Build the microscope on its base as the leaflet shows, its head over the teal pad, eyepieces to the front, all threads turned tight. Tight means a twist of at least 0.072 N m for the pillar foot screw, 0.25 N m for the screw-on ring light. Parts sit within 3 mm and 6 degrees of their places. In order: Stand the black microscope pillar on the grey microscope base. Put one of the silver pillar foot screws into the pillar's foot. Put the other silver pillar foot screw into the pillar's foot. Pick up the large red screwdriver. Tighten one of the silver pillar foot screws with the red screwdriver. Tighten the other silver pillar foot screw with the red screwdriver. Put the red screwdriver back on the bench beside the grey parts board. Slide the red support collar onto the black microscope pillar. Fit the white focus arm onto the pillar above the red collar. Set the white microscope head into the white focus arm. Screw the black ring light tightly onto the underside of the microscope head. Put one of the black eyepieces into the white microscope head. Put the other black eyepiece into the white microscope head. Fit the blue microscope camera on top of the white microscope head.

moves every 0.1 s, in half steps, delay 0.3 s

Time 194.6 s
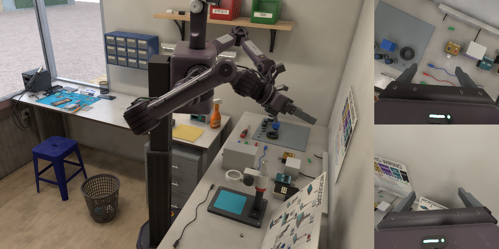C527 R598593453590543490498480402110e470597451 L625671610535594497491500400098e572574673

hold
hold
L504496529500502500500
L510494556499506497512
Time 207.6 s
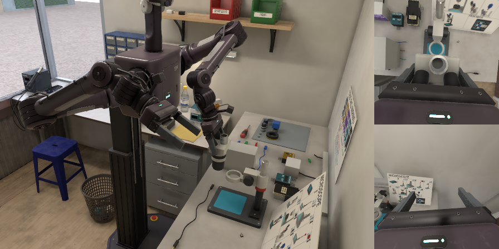C527 R507593412581542459464481409110e387597455 L539655502533593486460500408098e550553566

L498492508
hold
hold
hold
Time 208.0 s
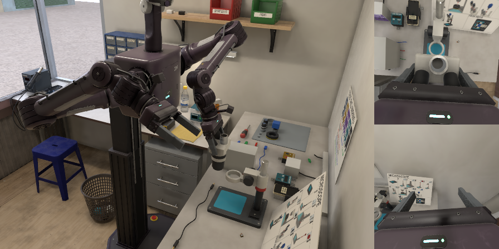C527 R507593412581542459464481409110e387597455 L539655502533593486460500408098e550553566

L498494504
hold
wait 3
L518492496
L540494487500500500500
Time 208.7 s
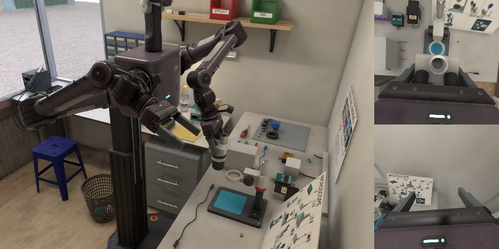C527 R507593412581542459464481409110e387597455 L539655502533593486460500408098e550553566

L554494482
L554494482500498500500
L546496483
L538498487e500506496
